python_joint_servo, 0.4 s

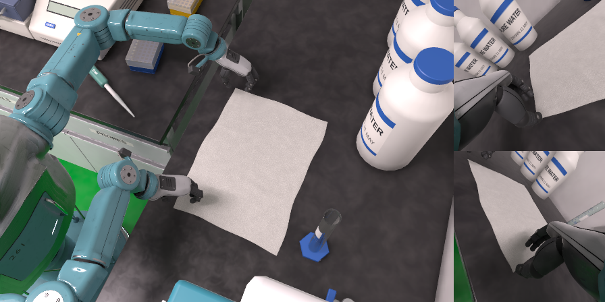R joints 107 -20 -93 83 -125 77 -101, 443 233 49, 1 1 -100, 87 48 1, 44, tips 15 17 124, 21 76 125, 4 76 125. L joints -48 74 69 97 78 -58 9, 452 614 49, 1 0 -100, -97 -26 -1, 39, tips 15 -20 124, 21 -73 125, 4 -74 125. Torso joints 158. Camera 730 -61 1037, -20 41 -89, 92 38 -4
right.servo_j([1.871, -0.353, -1.625, 1.442, -2.187, 1.353, -1.761])
right.gripper.move(0.044)
right.move_thumb(0.015, 0.017, 0.124)
right.move_index(0.021, 0.076, 0.125)
right.move_middle(0.004, 0.076, 0.125)
left.servo_j([-0.832, 1.300, 1.200, 1.700, 1.364, -1.009, 0.159])
left.gripper.move(0.039)
left.move_thumb(0.015, -0.020, 0.124)
left.move_index(0.021, -0.073, 0.125)
left.move_middle(0.004, -0.074, 0.125)
torso.move(0.158)

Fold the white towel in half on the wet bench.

right.servo_j([1.742, -0.352, -1.649, 1.431, -2.317, 1.356, -1.758])
right.gripper.move(0.045)
right.move_thumb(0.015, 0.016, 0.124)
right.move_index(0.021, 0.077, 0.125)
left.servo_j([-0.797, 1.296, 1.056, 1.678, 1.339, -0.897, 0.162])
